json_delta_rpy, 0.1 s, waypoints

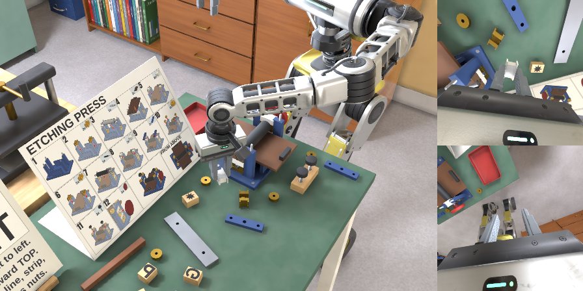R 323 -209 1142, 0 0 -100, -1 -100 0, 48. L 574 135 922, -1 0 -100, 94 -34 -1, 22. Base. Camera 1111 743 1761, -48 -55 -68, -75 66 0

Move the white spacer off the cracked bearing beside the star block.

{"right": {"rotation": {"roll": -0.3, "pitch": -0.2, "yaw": 0.4}}, "left": {"position": {"x": 16.7, "y": 4.0, "z": -54.0}, "rotation": {"roll": 0.1, "pitch": -0.8, "yaw": -10.9}, "grip": 0.00}, "base": {"forward": 0.1, "left": 0.0, "turn_left": 0.0}}
